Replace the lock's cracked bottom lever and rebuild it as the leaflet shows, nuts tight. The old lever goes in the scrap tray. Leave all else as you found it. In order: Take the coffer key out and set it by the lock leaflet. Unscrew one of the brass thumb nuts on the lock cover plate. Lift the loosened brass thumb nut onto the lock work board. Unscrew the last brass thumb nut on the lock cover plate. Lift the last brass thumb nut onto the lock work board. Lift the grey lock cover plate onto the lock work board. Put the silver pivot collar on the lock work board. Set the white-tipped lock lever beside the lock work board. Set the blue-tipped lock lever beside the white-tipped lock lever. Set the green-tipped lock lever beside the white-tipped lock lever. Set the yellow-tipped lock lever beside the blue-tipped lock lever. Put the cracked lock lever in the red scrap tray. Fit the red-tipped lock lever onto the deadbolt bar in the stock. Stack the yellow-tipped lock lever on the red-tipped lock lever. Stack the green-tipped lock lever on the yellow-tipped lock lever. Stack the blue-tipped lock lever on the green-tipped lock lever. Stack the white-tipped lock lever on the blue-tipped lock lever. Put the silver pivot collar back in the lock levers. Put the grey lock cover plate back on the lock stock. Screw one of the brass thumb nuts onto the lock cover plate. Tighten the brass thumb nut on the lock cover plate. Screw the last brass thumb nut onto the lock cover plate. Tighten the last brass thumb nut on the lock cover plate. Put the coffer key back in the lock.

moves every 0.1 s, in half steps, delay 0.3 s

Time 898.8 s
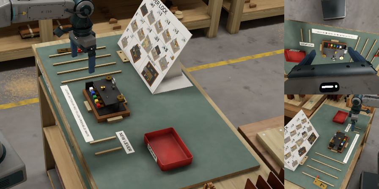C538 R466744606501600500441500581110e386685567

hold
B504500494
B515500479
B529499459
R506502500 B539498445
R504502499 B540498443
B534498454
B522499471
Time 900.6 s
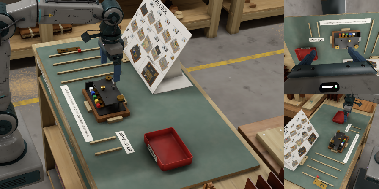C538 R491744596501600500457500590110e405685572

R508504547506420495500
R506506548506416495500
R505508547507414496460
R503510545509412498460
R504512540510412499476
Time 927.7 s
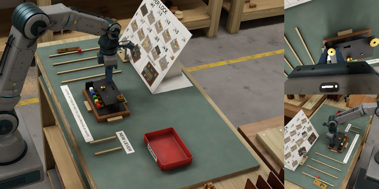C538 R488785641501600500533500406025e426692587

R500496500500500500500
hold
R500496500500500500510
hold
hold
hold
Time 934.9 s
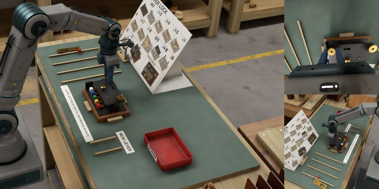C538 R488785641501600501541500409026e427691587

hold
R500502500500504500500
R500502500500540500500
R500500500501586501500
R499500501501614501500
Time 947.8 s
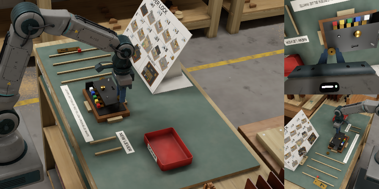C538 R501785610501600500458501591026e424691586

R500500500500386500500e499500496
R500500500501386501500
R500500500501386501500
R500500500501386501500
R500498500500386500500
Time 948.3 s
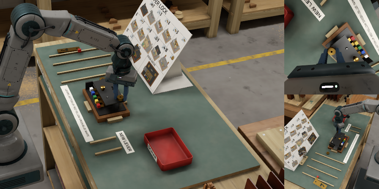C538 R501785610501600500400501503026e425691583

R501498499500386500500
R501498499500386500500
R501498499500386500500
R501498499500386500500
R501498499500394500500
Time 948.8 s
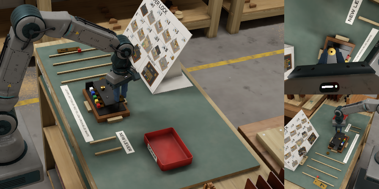C538 R501785610501600500437500423026e426690581

R501498499500432500500
R503498500500472500500
hold
hold
R500500500500500500500
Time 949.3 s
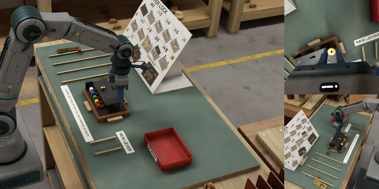C538 R501785610501600500512500401026e426690579

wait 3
R500500500500500500510
R500500500500500500509
hold
hold
R500500500500504500500
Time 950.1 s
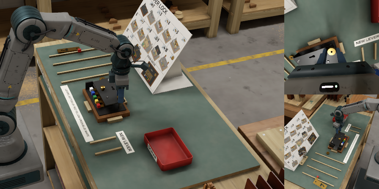C538 R501785610501600500514500401035e426690579

R500500500500542500500
R501498501500588500500
R501498501500616500500
R501500501500624500500
R501500501500626500500
R501500501500624500500
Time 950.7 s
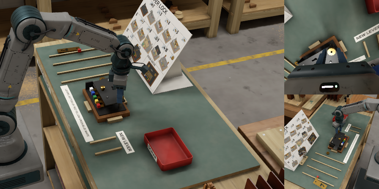C538 R501785610501600500474500404035e426690580

R500500500500624500500
R500500500500624500500
R501500499500624500500
R503500500500624500500
R500500500499624501500
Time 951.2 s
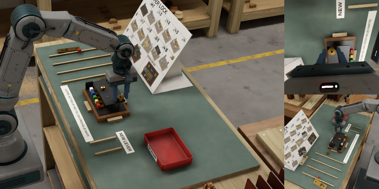C538 R501785610501600500405501470035e425690582

R500500500499624501500
R501500499500624500500
R501500499500626500500
R500500500500626500500
R500500500500624500500
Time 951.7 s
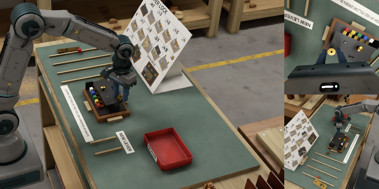C538 R501785610500600500430500572035e425691585

R500500497500624500500
R500500497500624500500
R499500499500624500500
R499500499500624500500e492502521
R499500499500624500500
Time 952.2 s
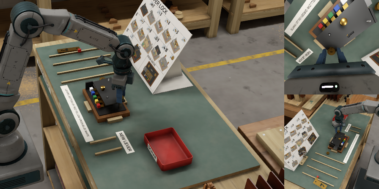C538 R501785610501600500533500594035e424691587

R499500501499624501500
R500500500500624500500
R500500500500624500500
R497500500500624500500
R499500501499622501500
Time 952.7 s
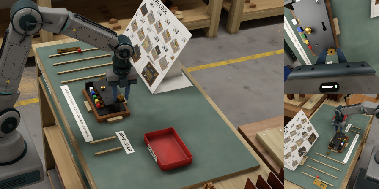C538 R501785610500600500599500512035e422691592

R499500501500586500500
R500500500500538500481
hold
hold
hold
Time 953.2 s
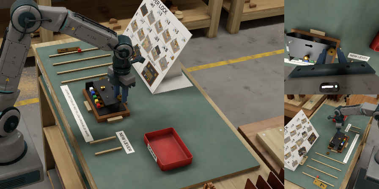C538 R501785610500600500563500422035e421692596

R500500500500496500500
R500500500500460500500
R501500499500412500500
R501500499500384500500
R501500499500376500500
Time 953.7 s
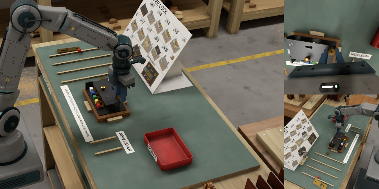C538 R501785610501600500563500422025e421692596

R501500499500376500500
R503500500500376500500
R503500500501376499500
R503500500503376500500
R501500501500376500500
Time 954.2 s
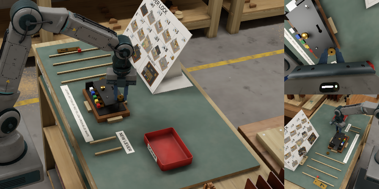C538 R501785610500600500599500514025e422691592

R501500501500374500500
R501500501500374500500
R501500501500376500500
R501500501500376500500
R500500503500376500500
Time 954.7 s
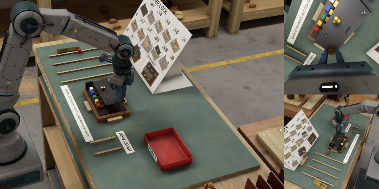C538 R501785610500600500521500598024e424691587

R500500503501376501500
R499498501501376501500
R499498501501374501500
R499498501501374501500
R500498500501376501500
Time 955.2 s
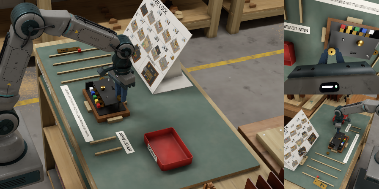C538 R501785610500600500430501571024e425691585

R500498500501376501500
R500498500500376500500
R500498500500376500500
R500498500500376500500
R500498500500374500500
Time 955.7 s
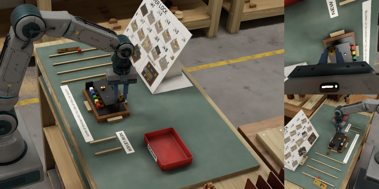C538 R501785610500600500405500469024e426690582

R500498500501374501500
R501498499501378501500
R501498499500416500500
R500498500501462499500
Re495500507
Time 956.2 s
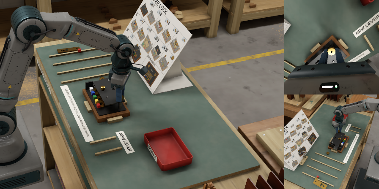C538 R501785610500600500486500401024e427690579

hold
hold
R500500500500500500500
hold
hold
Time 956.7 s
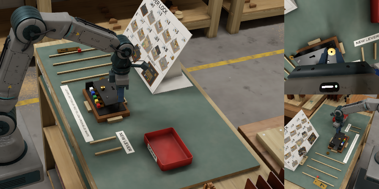C538 R501785610501600500513500401024e426690579

hold
R500500500500500500511
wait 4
R500500500500532500500
R500498500500580500500
R501498501500612500500
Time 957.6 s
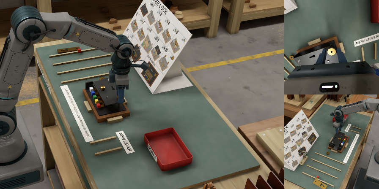C538 R501785610501600500513500401035e426690579

R501500501500622500500
R501500501500624500500
R500500500500626500500
R500500500500626500500
R501500501500624500500
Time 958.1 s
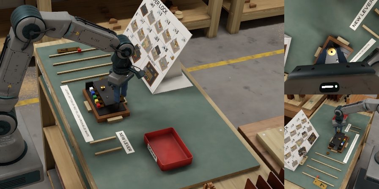C538 R501785610500600500439500421035e426690580

R501500501500624500500
R500500500499624501500
R501500499499624501500
R501500499500624500500
R501500499500624500500
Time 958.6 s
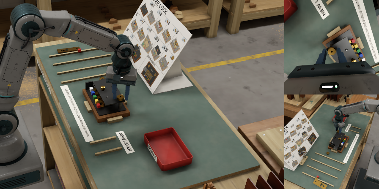C538 R501785610501600500402501520035e425690583

R499500499500624500500
R500500500500624500500
R501500499500626500500
R500500497500626500500
R500500497500624500500
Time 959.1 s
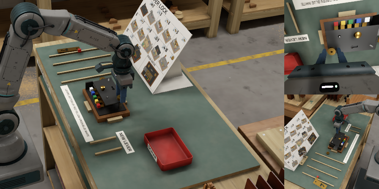C538 R501785610501600500474500597035e424691585

R499500499500624500500
R500500500499624501500e495502521
R500500500499624501500
R499500501500624500500
R497500500500624500500
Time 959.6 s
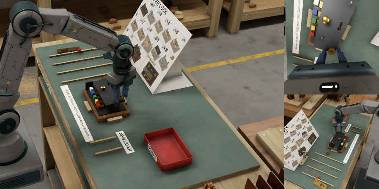C538 R501785610501600500575499566035e423691588

R499500499500624500500
R500500500500624500500
R497500500500624500500
R497500500500594500500
R500500500500546500481
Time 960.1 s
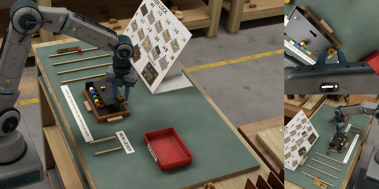C538 R501785610500600500593500463035e422691593

hold
hold
R500500500
hold
R500500500500470500500
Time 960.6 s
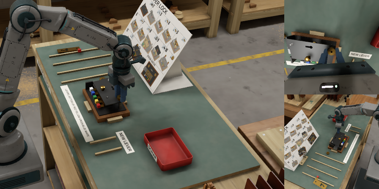C538 R501785610501600501561500421025e421692595

R501500499500422500500
R501500499500388500500
R501500499500376500500
R503500500500376500500
R503500500500376500500
R503500500501376499500
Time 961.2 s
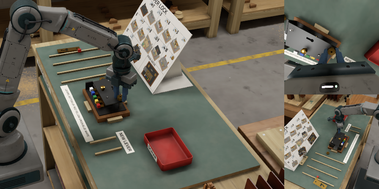C538 R501785610500600500590500456025e421691593

R501500501501376499500
R501500501501376499500
R501500501500374500500
R501498501501374499500
R501498501501376499500
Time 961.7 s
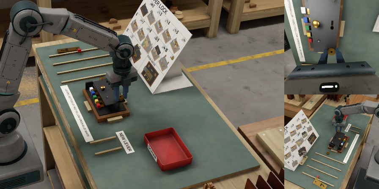C538 R501785610500600500580500560025e423691589

R501498501500376500500
R501498501500376500500
R500498503501376499500
R499498501501376499500
R499498501501376501500
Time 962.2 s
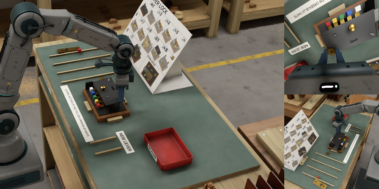C538 R501785610500600500481500598025e424691586

R499498501501376501500
R499498501500374500500
R500498500500374500500
R500498500500376500500
R500498500501376501500e499500496
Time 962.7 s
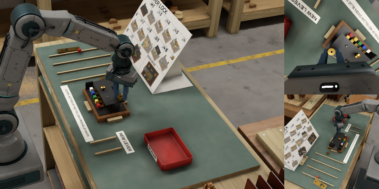C538 R501785610500600500404500528025e425690583

R499498499501376501500
R499498499500376500500
R499498499500376500500
R499498499500376500500
R500498500500406500500
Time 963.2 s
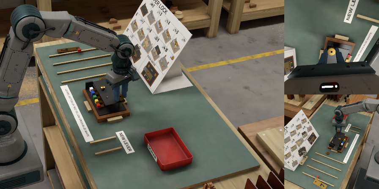C538 R501785610500600500432500426025e426690581

R500498500500452500500
hold
hold
R500498500500500500510
hold
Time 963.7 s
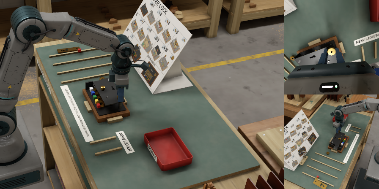C538 R501785610501600500512500401025e426690579

hold
hold
R500500500500502500500
R500500500500532500500
R500500500500578500500
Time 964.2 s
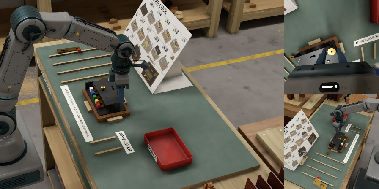C538 R501784610501600500513500401035e426690579

R500500500500612500500
R501500501500624500500
R501500501500624500500
R501500501500624500500
R500500500500624500500
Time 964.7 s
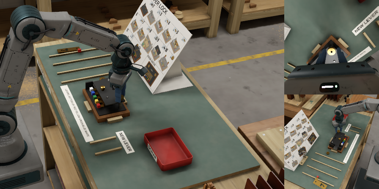C538 R501785610501600500457500410035e426690580

R500500500500624500500
R500500500500624500500
R500500500500624500500
R501500499500626500500
R501500499499626501500
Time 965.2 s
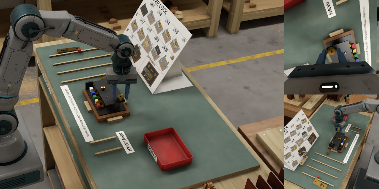C538 R501785610501600500400501498035e425690582

R501500499499624501500
R500500500500624500500
R500500500500624500500
R500500500500624500500
R501500499500624500500
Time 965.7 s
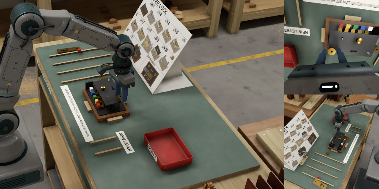C538 R501785610500600500454500589035e424691585

R500500497500624500500
R499500499500624500500e493502519
R499502499500624500500
R499500501500624500500
R499500499500624500500
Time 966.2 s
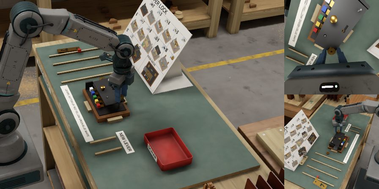C538 R501784610501600500567499574035e423691589

R500500500500624500500
R497500500500624500500
R499500501500626500500
R499500501499624501500
R500500500499594501500
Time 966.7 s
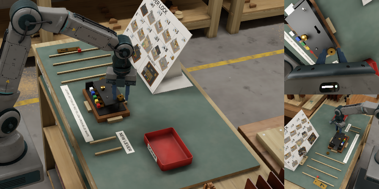C538 R501785610501600500599499484035e422691592

R500500500500546500481
hold
hold
hold
hold
